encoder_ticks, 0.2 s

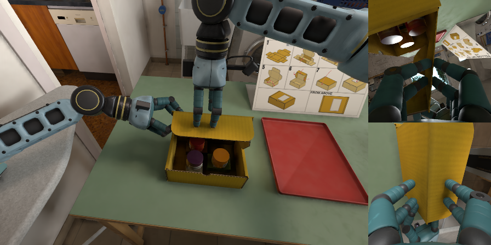R joints 111 20 -90 86 119 -101 -110, 425 -33 212, -18 1 -98, -98 2 18, 48, tips 19 -31 131, 19 33 131, -19 33 131, -19 -32 130. L joints 59 58 -63 116 120 -41 -161, 453 28 157, 13 -92 -37, 93 -2 37, 0, tips 19 12 126, 19 -4 124, -19 -9 126, -19 8 126. Torso joints 594. Base. Head 2 47. Camera 133 5 493, 68 2 -73, 4 -100 0
3313,2274,1019,3023,3402,896,796,48,19,-31,131,19,33,131,-19,33,131,-19,-32,130,2722,2710,1335,3370,3408,1586,219,0,19,12,126,19,-4,124,-19,-9,126,-19,8,126,594,0,0,2048,2073,2583

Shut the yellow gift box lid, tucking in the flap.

3290,2310,1007,3080,3377,926,805,50,19,-32,130,19,34,131,-19,34,132,-19,-33,130,2706,2732,1338,3402,3387,1620,198,0,19,4,123,19,5,119,-19,12,114,-19,-7,117,593,0,0,2048,2073,2583
